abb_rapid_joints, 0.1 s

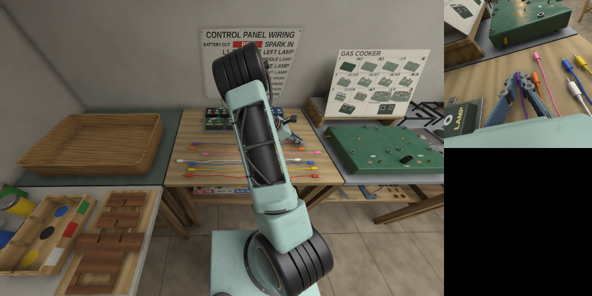R joints -24 47 -35 107 -50 42 -50, 505 -258 21, 1 -82 -57, -100 -1 0, 12. Torso joints 292. Base. Camera -3 135 565, 65 0 -76, -1 -100 0
MoveAbsJ [-23.9,46.5,-35.0,107.5,-50.5,41.6,-50.1], vmax, fine, tool0;
g_MoveTo 11.8;
Set_torso [292.2];
Set_base [0.0,0.0,0.0];

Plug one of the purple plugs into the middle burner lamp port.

MoveAbsJ [-23.3,45.5,-34.5,107.2,-49.6,41.9,-51.0], vmax, fine, tool0;
g_MoveTo 0.0;
